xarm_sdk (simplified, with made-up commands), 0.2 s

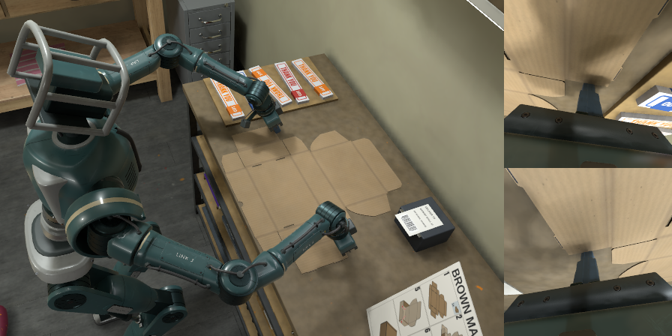R 657 -330 835, 41 0 -91, 0 100 0, 0. L 652 160 835, 41 2 -91, -2 100 2, 0. Base. Camera 89 -892 2039, 27 58 -77, 93 -36 5
right.set_servo_cartesian([657.5, -330.3, 835.1, 179.9, 24.4, 179.9])
right.set_gripper_position(0)
left.set_servo_cartesian([652.4, 160.0, 835.1, 179.0, 24.0, -179.5])
left.set_gripper_position(0)
base.move(0.0, 0.0, 0.0)

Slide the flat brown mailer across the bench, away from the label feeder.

right.set_servo_cartesian([617.4, -330.4, 832.2, 179.8, 23.3, 179.9])
left.set_servo_cartesian([614.6, 159.8, 832.2, 179.1, 22.4, -179.5])
